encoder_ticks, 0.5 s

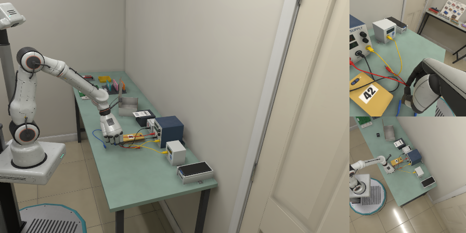R joints -39 6 127 -50 51 114, 480 239 55, 7 33 -94, 53 -81 -25, 0, tips 25 55 155, 26 75 157, 9 62 101, -14 57 90, -30 56 81. Torso joints 459. Base. Camera 762 -1201 962, 3 90 -44, 100 1 9
1608,2111,3494,1483,2628,3346,0,25,55,155,26,75,157,9,62,101,-14,57,90,-30,56,81,459,0,0,2048

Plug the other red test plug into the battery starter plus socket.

1606,2092,3522,1480,2615,3352,0,25,62,152,27,69,154,9,62,93,-14,58,83,-30,58,75,459,0,0,2048
